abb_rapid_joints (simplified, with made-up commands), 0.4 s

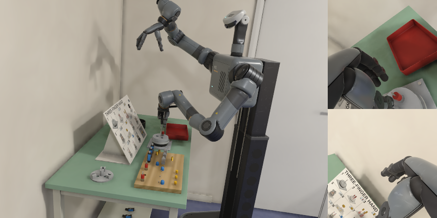R joints 102 65 -54 99 -95 98 -124, 500 -72 586, 0 0 -100, 100 0 0, 96, tips 17 -13 122, 29 106 123, 6 107 125, -18 107 121. L joints 31 15 -59 109 49 -70 -21, 374 -159 138, 0 -4 -100, 10 99 -4, 28, tips 16 -24 124, 26 -69 125, 6 -69 125, -13 -40 66. Torso joints 760. Base. Camera 692 1313 679, -20 -94 -29, -98 18 8
T_ROB_R: MoveAbsJ [102.5,64.9,-54.1,98.6,-95.2,98.4,-124.1], v10, fine, tool0;
T_ROB_R: g_MoveTo 96.0;
T_ROB_R: Set_thumb [16.8,-12.7,121.9];
T_ROB_R: Set_index [29.1,106.0,123.5];
T_ROB_R: Set_middle [5.6,107.0,124.6];
T_ROB_R: Set_ring [-18.0,106.8,121.1];
T_ROB_L: MoveAbsJ [30.7,15.0,-58.8,108.6,49.0,-69.8,-21.2], v10, fine, tool0;
T_ROB_L: g_MoveTo 28.5;
T_ROB_L: Set_thumb [16.5,-24.3,123.8];
T_ROB_L: Set_index [25.6,-69.2,124.5];
T_ROB_L: Set_middle [5.6,-69.3,124.5];
T_ROB_L: Set_ring [-13.1,-40.2,66.4];
Set_torso [759.7];
Set_base [0.0,0.0,0.0];

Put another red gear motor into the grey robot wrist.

T_ROB_R: MoveAbsJ [102.6,64.8,-54.2,98.5,-95.2,98.4,-124.1], v10, fine, tool0;
T_ROB_L: MoveAbsJ [29.3,18.7,-55.4,115.1,47.1,-72.9,-15.3], v100, fine, tool0;
T_ROB_L: g_MoveTo 29.0;
T_ROB_L: Set_thumb [16.6,-23.9,123.8];
T_ROB_L: Set_index [25.3,-69.6,124.5];
T_ROB_L: Set_middle [5.6,-69.6,124.5];
T_ROB_L: Set_ring [-13.4,-41.0,65.6];
